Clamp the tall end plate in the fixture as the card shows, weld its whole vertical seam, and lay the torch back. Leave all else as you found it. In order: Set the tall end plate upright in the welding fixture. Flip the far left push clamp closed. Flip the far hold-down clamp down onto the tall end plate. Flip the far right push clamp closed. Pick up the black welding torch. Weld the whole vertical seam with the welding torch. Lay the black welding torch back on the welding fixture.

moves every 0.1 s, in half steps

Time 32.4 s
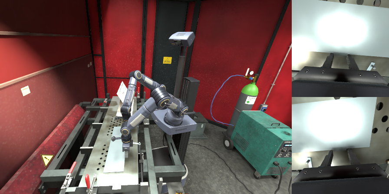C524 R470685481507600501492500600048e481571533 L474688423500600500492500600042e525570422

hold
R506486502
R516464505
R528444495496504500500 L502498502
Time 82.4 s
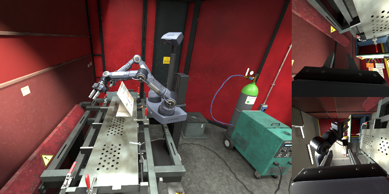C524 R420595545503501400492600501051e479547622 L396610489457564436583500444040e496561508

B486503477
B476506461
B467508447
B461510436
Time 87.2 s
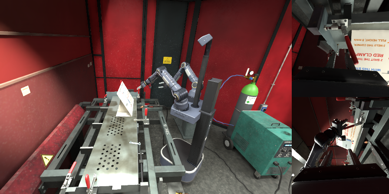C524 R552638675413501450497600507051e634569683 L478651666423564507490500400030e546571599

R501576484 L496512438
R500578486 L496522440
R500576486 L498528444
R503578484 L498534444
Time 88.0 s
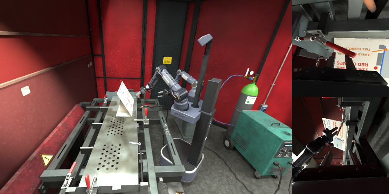C524 R552672669413501451497600507051e625595691 L477666644423564507490500400030e544567594

R502574486 L503554472
R500564488 L503548478
R500548490500500500500 L502536486
R502528492 L502522490
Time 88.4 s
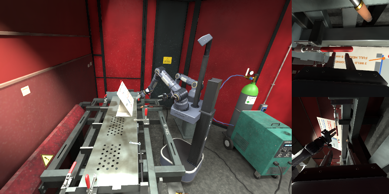C524 R552685667413500451497600507051e623608693 L478675640424564507490500400030e542572597

hold
hold
R500498498
hold
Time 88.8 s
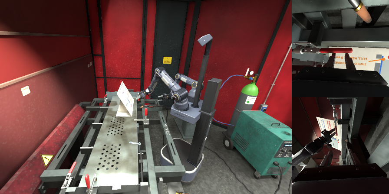C524 R552685666413501451497600507051e623609693 L478675640424564507490500400030e542572597

hold
R500500500 L502498500
hold
L502498500
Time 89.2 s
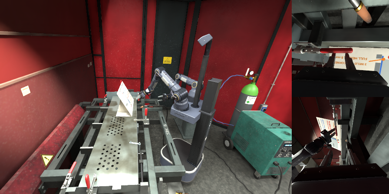C524 R552685667413501451497600507051e623609693 L478675640424564507490500400030e542572597

hold
hold
L516476499500500498514
L536456499
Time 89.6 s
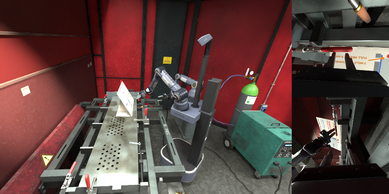C524 R552686667413501451497600507051e623609693 L479674640424564507490500400030e543571596

L570464500500498494500
L600492497500494488500
L618512498501492484500
L620518498501492484500
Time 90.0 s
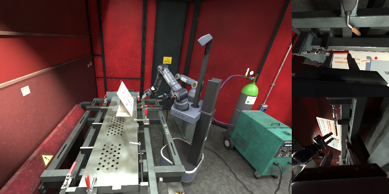C524 R552685667413501451497600507051e623609693 L497671641428570505493501400044e549564596

L620522498499492484500e535492519
L620522496499492484500
L620520496499492484500
L620520496501494482500
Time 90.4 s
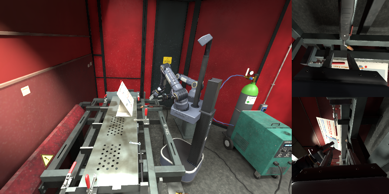C524 R552685667413501451497600507051e623609693 L525676641437578501499501400044e556563599

L620522498501494482500
L620522498501492482500
L622522498499492484500
L616520496499492484500
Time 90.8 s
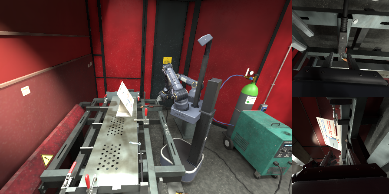C524 R552685667413501451497600507051e623609693 L550680641447585498504500400044e562563603

L602518496498494486500
L576512499500496488500
L542506499
L516502499
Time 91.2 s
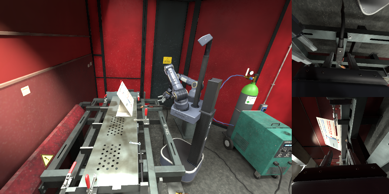C524 R552685667413501451497600507051e623609693 L563683641453588497507500400044e567565607

hold
hold
hold
hold
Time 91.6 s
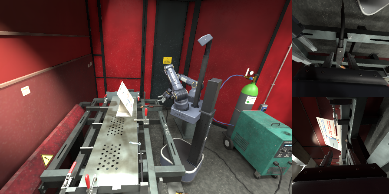C524 R552685667413501451497600507051e623609693 L563683641453588497507500400044e567565607

hold
L498498496
hold
hold
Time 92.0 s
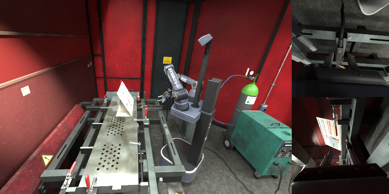C524 R552685667413501451497600507051e623609693 L563683640453588497507500400044e567565607

hold
L502520498
L502544498
L504562498
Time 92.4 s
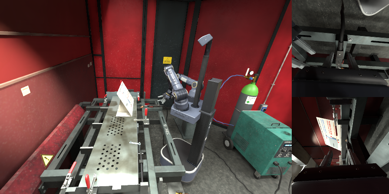C524 R552685667413501451497600507051e623609693 L563689640453588497507500400044e567568609

L504562498
L504554498e511540526
L500542496e509532520
L500530498e506524514
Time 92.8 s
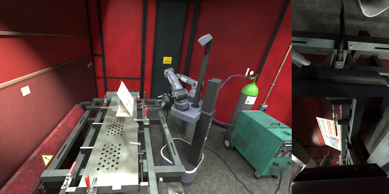C524 R552685667413501451497600507051e623609693 L563699640453588497507500400044e570577615

L500522498e502518510
L500512498e502512506
L500504498e500504502
Le498500500
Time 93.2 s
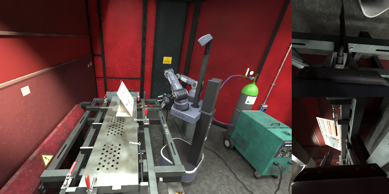C524 R552685667413501451497600507051e623609693 L564702641453588497507500400044e570579616

hold
L500498498500498498460
L500498498500498498460
L500498498500500500460
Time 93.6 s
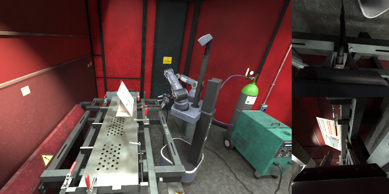C524 R552685667413501451497600507051e623609693 L564702641454589496508500400044e569579616

hold
L500500498500500500460
hold
hold
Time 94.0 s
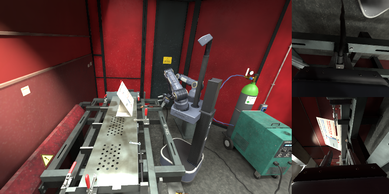C524 R552685667413501451497600507051e623609693 L564702641454588496507500400019e570579616

hold
hold
hold
hold
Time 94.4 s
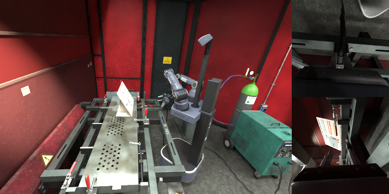C524 R552685667413501451497600507051e623609693 L564702641454588496507500400019e570579616

hold
hold
hold
L500498496
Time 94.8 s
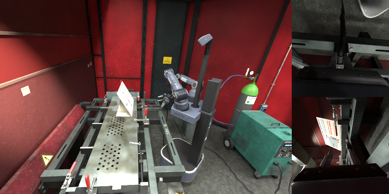C524 R552685667413501451497600507051e623609693 L564702641454588496507500400019e570579616

L500492496
L500484498
L500474498
L500468498502504504500
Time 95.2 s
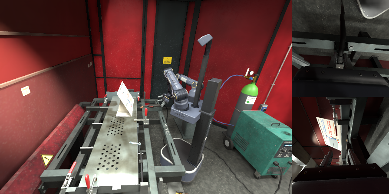C524 R552685667413501451497600507051e623609693 L563699640455589496508500400020e568577615

L502472500502514506500
L506472502504526506500
L508476504504532506500
L506480502506534506500
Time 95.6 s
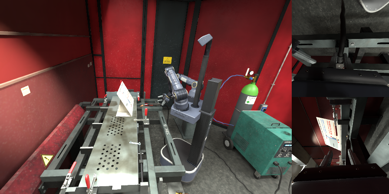C524 R552685667413501451497600507051e623609693 L565695641453588507489502401020e571572613

L506486502506532508500
L506486502506532508500
L508486502504526508500
L504488500504522506500
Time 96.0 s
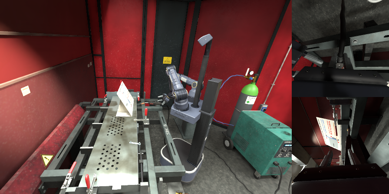C524 R552685667413501451497600507051e623609693 L566693642453586520469505405020e574569612

hold
hold
hold
L502494498
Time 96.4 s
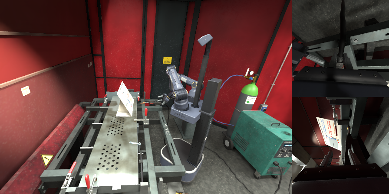C524 R552685667413501451497600507051e623609693 L566693642453586522465505406019e574569611

hold
R490506488496500498500 L500494498502502502500
R477516473490502494500
R459528457486504488500
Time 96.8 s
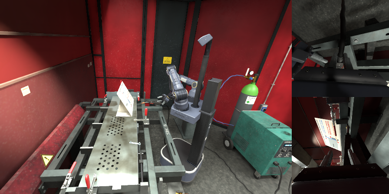C524 R549688664413501451500600502051e621611692 L566693642454586523465506407019e574569611

R448536446483504483500
R450534442482502485500
R460526447486502490500
R472514453
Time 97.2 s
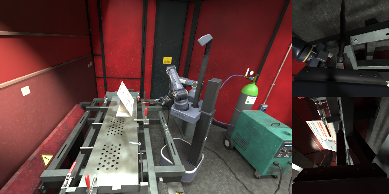C524 R539694653412503453509599491051e614617688 L566693642454586523465506407019e574569611

R479502459498502498500
R487498466
R491496474
R495498482
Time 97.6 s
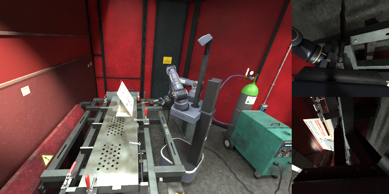C524 R537694647412504453509599491051e612618686 L566693642454586523465506407019e574569611

hold
hold
R500498496500500500460
R500498496500500500460
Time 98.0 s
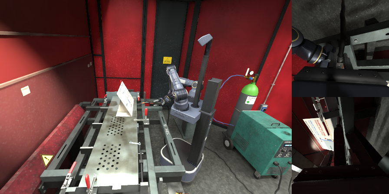C524 R536694646412504453509599491050e611618686 L566693642453586522465505407019e574569611

R500498496500500500460
R500498498500500500460 L502494498
R500498498500500500468
hold
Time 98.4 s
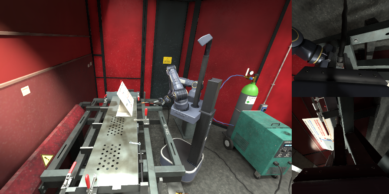C524 R536694646412504453510599491029e611618686 L566693642453585522465505407019e575569611

hold
hold
hold
hold
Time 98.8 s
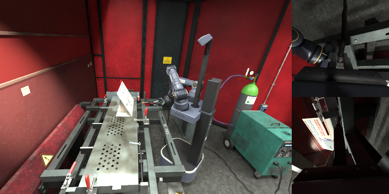C524 R536694646412504453510599491029e611618686 L566693642453585522465505407019e575569611

hold
R498484500504502502500 L502484498506502502500
R498470500508502504500 L502472498510502504500
R498454500512502506500 L500460498514502506500
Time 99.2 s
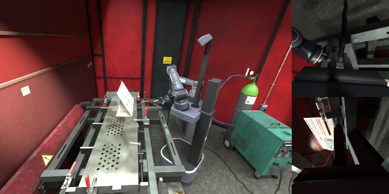C524 R536691646412505454508600495029e611615686 L566690642452584526464508407019e575567610

R498448500514502506500 L500454498516502507500
R496442502516502507500e502444498 L500450500518502509500
R496442502516502507500e502446496 L498450500518504509500
R496444500516508505500e506446496 L496450492516508505500
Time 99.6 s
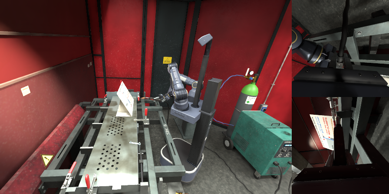C524 R536680647410506456504600506029e612605686 L565681643449578537461517409019e577561607

R494448496514516500500e506450494 L495450482514516500500
R492462490510524496500 L487458464510526496500
R489476484506532490500 L482468451506534490500
R485486481502536488500 L474474445502538488500
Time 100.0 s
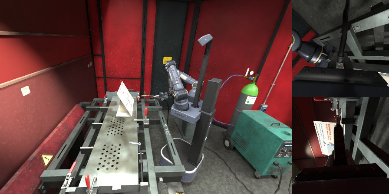C524 R534674646405512472509599511029e613596685 L563674637459577549448525418019e568554597

R481488483500534488500 L468476447500538488500
R476490487500534490500 L462478453500536488500
R472490487500532488500 L456480452500536488500
R466492487500530490500 L447480456498536488500
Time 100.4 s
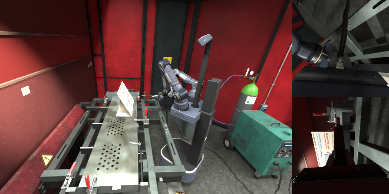C524 R529672643402522501522597507029e607592679 L553669626483580558430532436019e548549575

R460492487498528490500 L441482458498534488500
R460494491498526490500 L441484464498530490500
R460494493498522492500 L443486468498528492500
R464496495498520492500 L445488472498524494500
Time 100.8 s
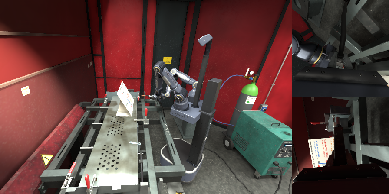C524 R520672640406529519530595501029e598590669 L541667619501581558421537451020e535551548

R462498499498522492500 L441490476498524494500
R452500500498526492500e467506457 L425492475498528492500e446574390
R442502500496528492500e464516453 L413496475500532492500e451582408
R444508502498522498500e467526461 L421504481502526496500e462572443
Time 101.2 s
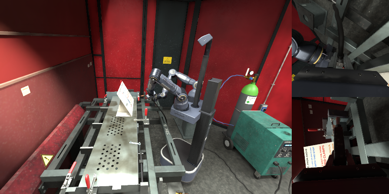C524 R509672639414536537536593494029e590590659 L525666614518581555415541467020e525564526

R454514508500514504500e475538475 L438516492504516504500
R471518517502502510500 L466522505506504508500
R483516519504494512500 L484524513508496510500
R491514520504492510500 L496520514506494508500
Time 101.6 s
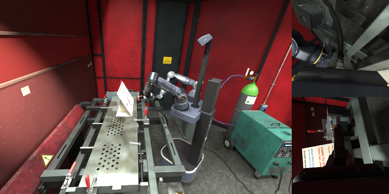C524 R503676641413531539532595496029e587597656 L518672616515581557413538469020e521572524

R495510516502492508500 L498516512506494506500
R500506514502494506500
L500500502504500504500
hold
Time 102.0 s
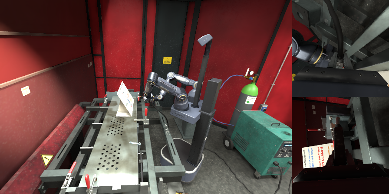C524 R502678641412529537530595497029e586599656 L518673617512580559413538467020e520573526

hold
L500500500500502500519
hold
hold
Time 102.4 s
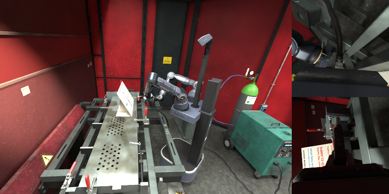C524 R502678642411530535531595497029e586599656 L518674617513580558413538467032e519573526

hold
hold
R500492502
hold
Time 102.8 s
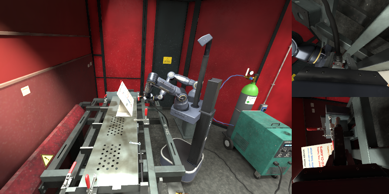C524 R503678642411530534531595498029e587599658 L518674617513580559413538468039e519573525

L502500502
L500500502
L498500500
L498498498
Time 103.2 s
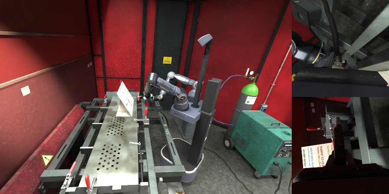C524 R503678642411530534531595498029e587599658 L517674617513580559413538468039e519574525

L494488498496500500500
L488474498490502498500
L478458497484506495500
L468448501482508493500
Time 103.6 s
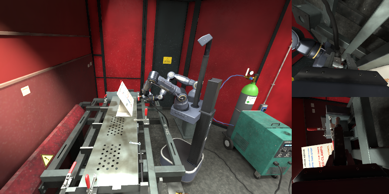C524 R503678642411530534531595498029e587599658 L514668616517584552413537467039e521570527

L457450521484508493500
L450460546488506496500
L450476570492500498500
L453486586496494500500
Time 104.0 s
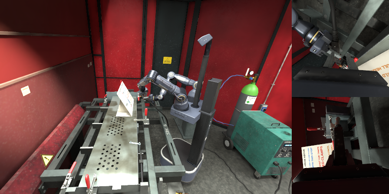C524 R503678642411530534531595498029e587599658 L503661627521587545414538466039e519570536

L461492597496484502500
L469496601494476504500
L479496587494474504500
L486498568494478504500
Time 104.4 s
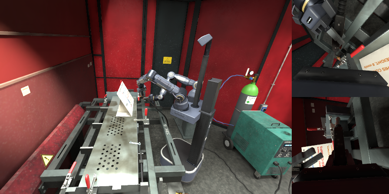C524 R503678642411530534531595498029e587599658 L497661646513589544419535452039e518574554

L493498536498486502500
hold
hold
L502498498
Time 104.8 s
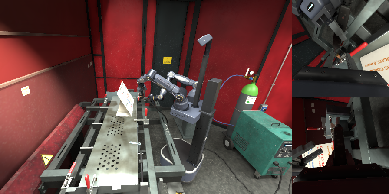C524 R503678642411530534531595498029e587599658 L496661649511589544421534449039e519574559

hold
hold
L504498502
L506498502
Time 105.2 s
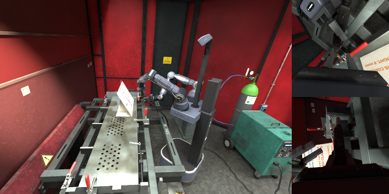C524 R503678642411530534531595498029e587599658 L496661649511589544421534449039e519574559

hold
hold
hold
R498494506
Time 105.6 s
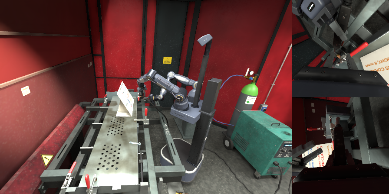C524 R503678642411530534531595498029e587599658 L496661649511589544421534449039e519574559

R496494508502506506500
R494492510
R494492508500506506500
hold
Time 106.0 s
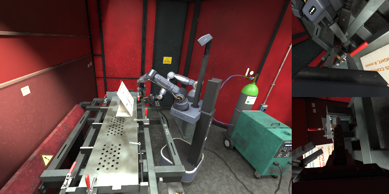C524 R501678643410528534529596498029e587599658 L496661649511589544421534449039e519574559

hold
R500494504
hold
L504500500498502502520
